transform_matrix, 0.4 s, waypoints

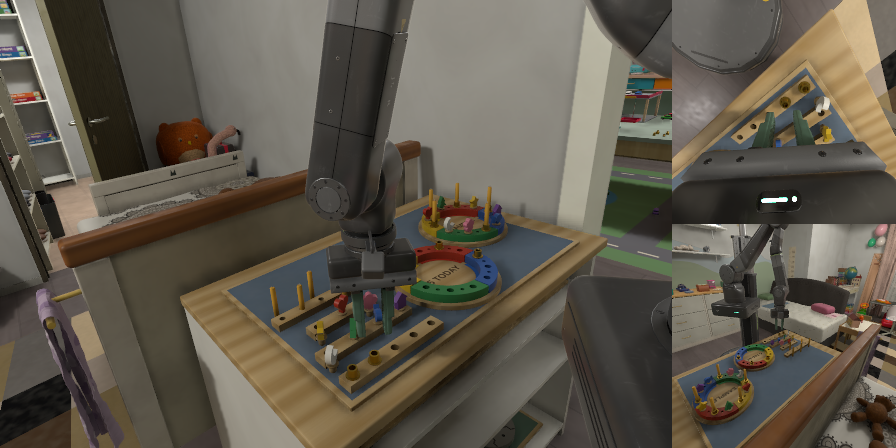R 181 356 81, 1 0 -100, -37 93 0, 26. Base. Camera -276 232 439, 87 32 -39, 31 -95 -9
matrix: -0.928 -0.373 0.008 0.181 -0.373 0.928 0.002 0.356 -0.008 -0.001 -1.000 0.081; gripper: 0.026
base: 0.000 0.000 0.000

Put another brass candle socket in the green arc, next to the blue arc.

matrix: -0.929 -0.371 0.002 0.174 -0.371 0.929 0.001 0.356 -0.003 0.000 -1.000 0.062
